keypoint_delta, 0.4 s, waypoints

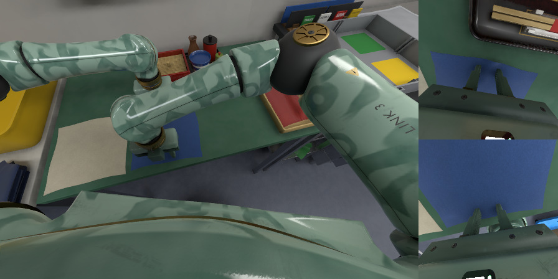R -139 426 151, -1 100 0, 98 1 18, 34. L -174 426 340, 0 100 0, 98 0 20, 32. Base. Head 6 64. Camera 440, 0 90 44, 100 0 0

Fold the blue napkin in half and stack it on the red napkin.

R500502500504501502496501500 L500504501495499498504499500 B500500500 E500499
